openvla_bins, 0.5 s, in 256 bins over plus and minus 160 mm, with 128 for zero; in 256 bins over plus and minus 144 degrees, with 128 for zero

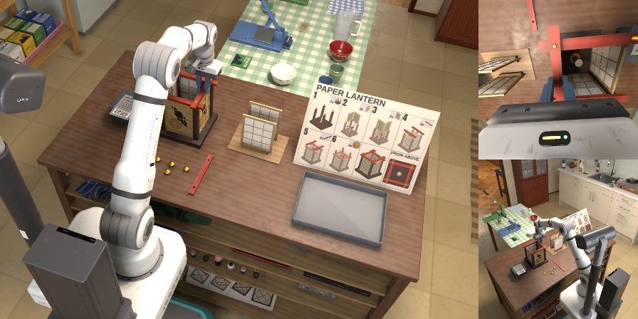R -123 -242 1598, -6 64 76, -94 -29 17, 17. Base. Camera 1282, 6 -64 -76

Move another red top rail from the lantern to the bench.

135 115 86 128 128 128 0 128 128 128
